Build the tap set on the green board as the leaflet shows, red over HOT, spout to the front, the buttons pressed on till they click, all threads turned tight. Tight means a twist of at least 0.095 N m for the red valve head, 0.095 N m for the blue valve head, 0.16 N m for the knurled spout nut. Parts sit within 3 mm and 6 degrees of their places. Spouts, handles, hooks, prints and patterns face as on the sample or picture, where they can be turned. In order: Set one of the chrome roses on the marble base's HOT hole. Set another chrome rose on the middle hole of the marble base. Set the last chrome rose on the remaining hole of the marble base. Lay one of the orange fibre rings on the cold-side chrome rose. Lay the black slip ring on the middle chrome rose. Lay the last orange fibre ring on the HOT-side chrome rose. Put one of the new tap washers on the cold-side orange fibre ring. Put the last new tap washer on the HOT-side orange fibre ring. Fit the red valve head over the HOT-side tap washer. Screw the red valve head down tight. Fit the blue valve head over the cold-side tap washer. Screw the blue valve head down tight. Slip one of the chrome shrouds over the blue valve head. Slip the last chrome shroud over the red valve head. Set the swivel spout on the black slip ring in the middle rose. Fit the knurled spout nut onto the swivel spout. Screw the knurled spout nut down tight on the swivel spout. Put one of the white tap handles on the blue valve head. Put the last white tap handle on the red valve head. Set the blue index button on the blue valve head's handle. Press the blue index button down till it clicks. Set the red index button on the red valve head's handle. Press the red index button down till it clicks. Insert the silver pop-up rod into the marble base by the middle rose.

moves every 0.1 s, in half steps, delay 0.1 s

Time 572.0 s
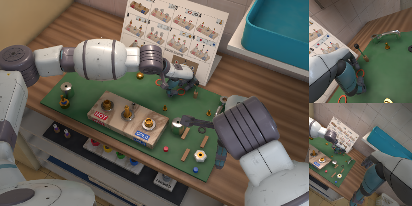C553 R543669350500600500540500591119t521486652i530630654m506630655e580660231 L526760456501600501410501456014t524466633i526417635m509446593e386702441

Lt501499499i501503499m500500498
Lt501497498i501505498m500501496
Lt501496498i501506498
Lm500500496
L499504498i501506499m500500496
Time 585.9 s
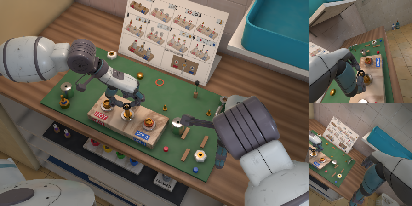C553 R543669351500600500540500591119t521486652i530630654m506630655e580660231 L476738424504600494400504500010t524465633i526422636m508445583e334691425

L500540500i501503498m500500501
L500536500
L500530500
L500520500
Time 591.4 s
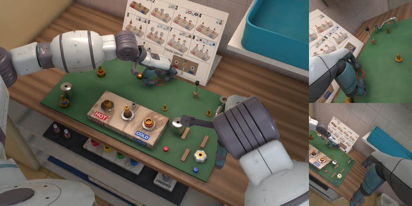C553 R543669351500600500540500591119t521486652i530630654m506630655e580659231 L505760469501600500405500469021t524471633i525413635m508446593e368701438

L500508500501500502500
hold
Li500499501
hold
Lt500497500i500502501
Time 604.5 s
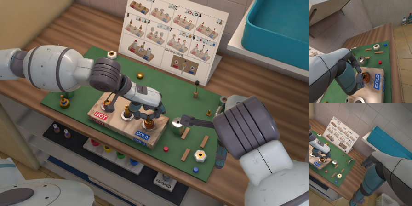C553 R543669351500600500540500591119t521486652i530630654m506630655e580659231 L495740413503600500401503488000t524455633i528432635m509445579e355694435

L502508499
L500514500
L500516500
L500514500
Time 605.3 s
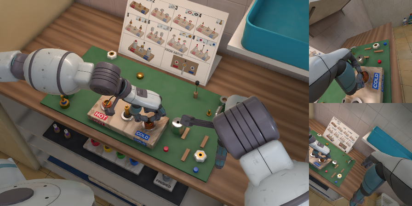C553 R543669351500600500540500591119t521486652i530630654m506630655e580659231 L495743412504600500401504488000t524455633i528432635m509445579e354696434

L500500500t501497499i500503499
L500498500t500500501i500501500
Lt500501500i500499500
L500496500
L500496500t500501499i500499499
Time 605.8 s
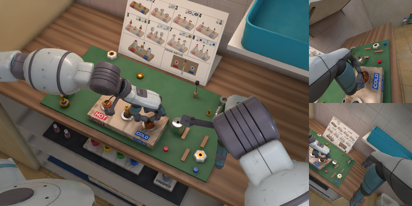C553 R543669351500600500540500591119t521486652i530630654m506630655e580659231 L495743412504600500401504488000t523456633i527431636m509445579e354696434

L500494500t500501499i500499499
L500488500t500504500i499496500
L500480500i500496500
L503468500i500496500m500500503e503486503
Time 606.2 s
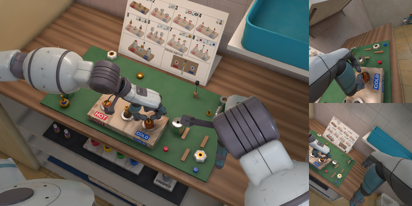C553 R543669351500600500540500591119t521486652i530630654m506630655e580659231 L495740412504600500401504488002t523459633i527427635m509445579e354695434

L510460502t501500500i500498500m500500507
L532466510500492500500t501499500m500502509
L555478516500482500500m500501509
L566494520500472503500m500500507
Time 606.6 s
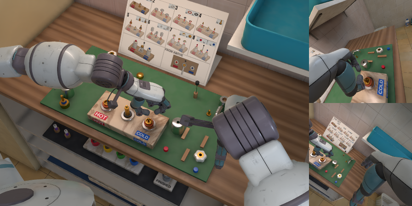C553 R543669350500600500540500591119t521486652i530630654m506630655e580660231 L501734414504600500402504482002t524459633i527426635m509447588e362693437

L569502520500466503500
L569508520500464500500e581502518
L568510521500462500500e585500514
L568510521501462502500m500500501e591502512
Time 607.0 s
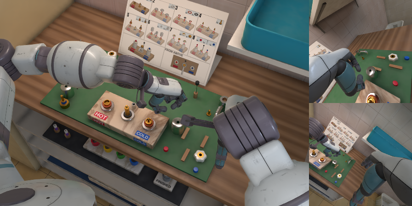C553 R543669351500600500540500591119t521486652i530630654m506630655e580660231 L515735419503600500410503457003t524459633i527425635m509446592e379694441

L569512520501462502500e596506508
L569512520501464502500e595506504
L569510520501464502500e592504501
L569510520501462502500e592504498
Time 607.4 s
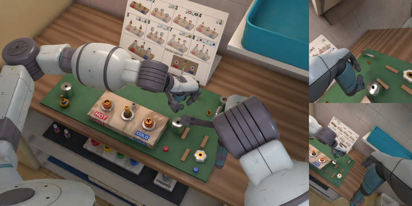C553 R543669351500600500540500591119t521486652i530630654m506630655e580659231 L530737423501600500424501435003t524459633i527425635m509446593e399695442

L568512521501462502500e594504494
L568514521501462502500e592504491
L566514520501464502500e591504486
L555516516500470500500e576504485
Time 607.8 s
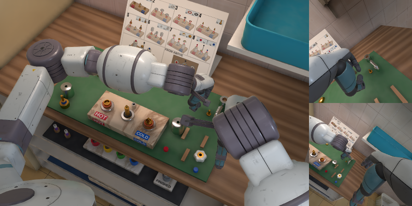C553 R543669351500600500540500591119t521486652i530630654m506630655e580660231 L544739427500600500444499417003t524459633i527425635m509446593e418696440

L542520512502476499500
L522522508503486500500
L508518504
L501510502
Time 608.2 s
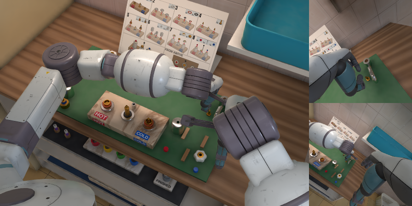C553 R543669351500600500540500591119t521486652i530630654m506630655e580660231 L550743429499600500454500411003t524459633i527425635m509446593e426697438

L499504498
hold
hold
L500510500
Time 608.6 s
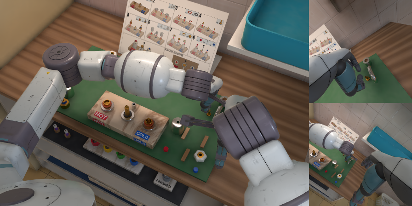C553 R543669351500600500540500591119t521486652i530630654m506630655e580660231 L550744429500600500454500411003t524459633i527425635m509446593e426698438

L502520499499500498500
L502526499
L504524499
L503524500500498500500
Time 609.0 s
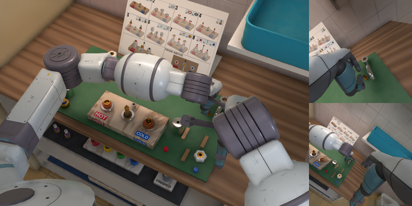C553 R543669351500600500540500591119t521486652i530630654m506630655e580660231 L550748429500600500454500411003t524459633i527425635m509446593e426700438

L502526499
L500528500e500504500
L500528500e497506500
L500520500
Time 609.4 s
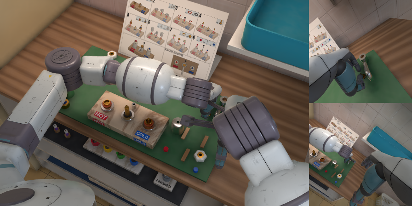C553 R543669351500600500540500591119t521486652i530630654m506630655e580660231 L550754428500600500455500411003t524459633i527425635m509446593e426702438

L500514500
L500506500
hold
hold
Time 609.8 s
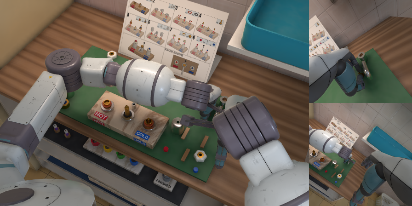C553 R543669351500600500540500591119t521486652i530630654m506630655e580659231 L550756428500600500455500411002t524459633i527426635m509446593e426703437

Lt500499500i500501500
Lt500495500i500504500
hold
Li500505500
Lt500497500i501505500
Lt500500499i500501499
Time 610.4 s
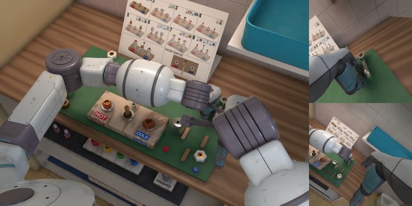C553 R543669351500600500540500591119t521486652i530630654m506630655e580659231 L550756428500600500455500411000t524455633i527430636m509446593e426703437

L500502500t500498498i500502498m500500497
Lt501496497i501503497m500501496
Lt501496498
Lt501496499i501504499m500500496
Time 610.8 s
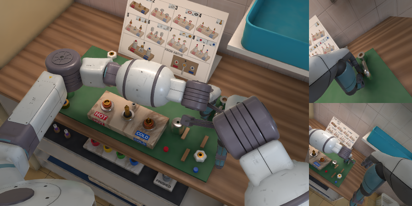C553 R543669351500600500540500591119t521486652i530630654m506630655e580659231 L550756428500600500455500411000t524454632i528430634m509447589e426703437

L500498500m500500496
L500486500m500500496
L500472500t501496499i501505498m500500496
L494450500500502500500t501495499m500500496
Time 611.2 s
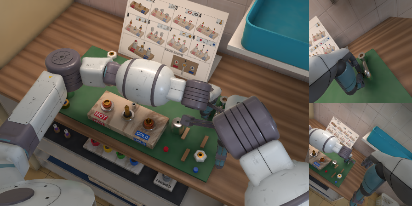C553 R543669351500600500540500591119t521486652i530630654m506630655e580659231 L550753428500600500455500411000t524454632i528431635m509447585e426702438

L484436500e485466507
L454436502500504500500m500500497
L423450505500504500500
L400468508500504500500m500499498
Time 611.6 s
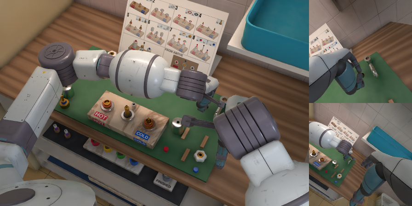C553 R544669350500600500540500591119t521486652i530630654m506630655e580660231 L541741429501600500452501412000t524454633i528431635m509446581e417697440

L391482508498504501500e394488514
L390488506498504501500
L390490506498504501500m500498499
L390490506498504501500
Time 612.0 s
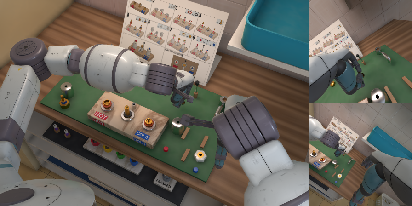C553 R543669351500600500540500591119t521486652i530630654m506630655e580660231 L519738430501600500450501414000t524454633i528431635m509445580e394695442

L390490506498504501500e387488490
L390490506498504501500e382486484
L390490506498504501500e381488477
L390490506498504501500e381486470
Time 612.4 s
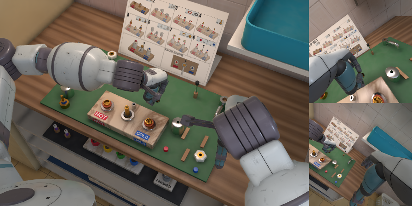C553 R543669351500600501540500591119t521486652i530630654m506630655e580660231 L496735432501600500447501415000t524454633i528431635m509444579e369693439

L390492506498504501500
L391490508500504503500
L393490506498504501500
L393492506498504501500
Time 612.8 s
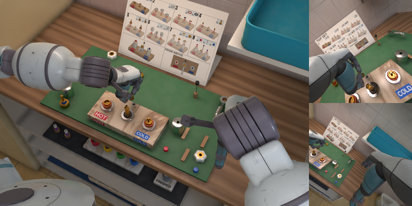C553 R543669351500600500540500591119t521486652i530630654m506630655e580660231 L476733433500600500445501417000t524454633i528431635m509444579e350691433

L395498505498504501500
L417514504500504500500
L444530505500504500500
L473536502
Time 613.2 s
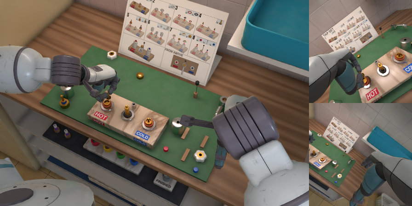C553 R543669350500600501540500591119t521486652i530630654m506630655e580660231 L455735434501600500442501419000t524454633i528431635m509444579e323688417

L491530502
L501518502
hold
hold
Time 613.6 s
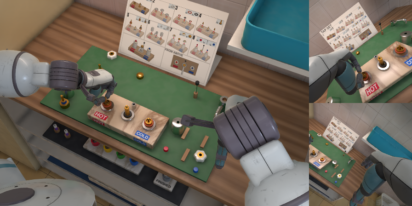C553 R543669351500600500540500591119t521486652i530630654m506630655e580660231 L454740434500600500442500419000t524454633i528431635m509444579e322688416

hold
hold
L504502499
L506504498
L504508499
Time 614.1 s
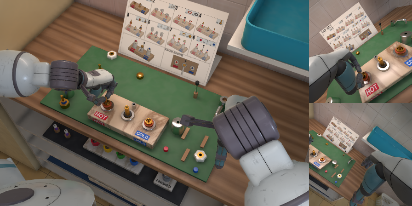C553 R543669351500600500540500591119t521486652i530630654m506630655e580659231 L455740434500600500442500419000t524454633i528431635m509444579e322688417

L502510499
L500512500
L500514500
L500512500
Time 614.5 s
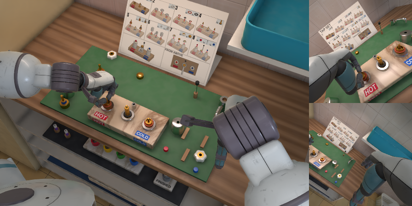C553 R543669351500600500540500591119t521486652i530630654m506630655e580659231 L455742434500600500442500419000t524454633i528431635m509444579e323689417

L500508500
hold
hold
Lt502496498i500503498
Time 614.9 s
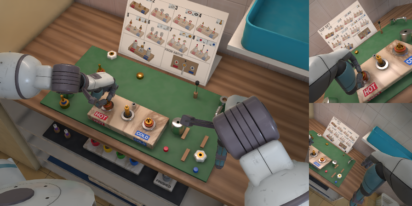C553 R543669351500600500540500591119t521486652i530630654m506630655e580659231 L455743434500600500442500419000t524454633i528431635m509444579e323689417

L500500500t501499499i500501499
L500498500t500501500i500499500
L500496500
L500496500t500501500i500499500
